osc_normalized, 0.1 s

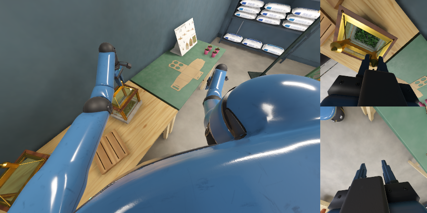R 442 -690 104, 0 0 -100, 98 -20 0, 46. L 689 -42 284, 0 0 -100, 80 -59 0, 26. Base. Camera 92 -32 816, 48 -25 -84, -46 -89 0

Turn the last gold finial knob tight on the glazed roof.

[0.000, 0.000, 0.000, 0.000, 0.000, 0.000, 0.01, 0.000, 0.000, 0.000, 0.000, 0.000, -0.364, 1.00, 0.000, 0.000, 0.000]
